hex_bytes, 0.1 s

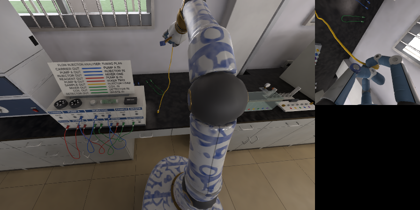R 77 209 647, -14 65 75, -12 -76 64, 14, tips 0 28 103, 8 0 127, -8 0 127. Base. Head -5 47. Camera 748, 0 73 68, 100 0 0

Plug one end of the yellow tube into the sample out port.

81576C82983B8027FEE99800800800800800800800800800800800800800800
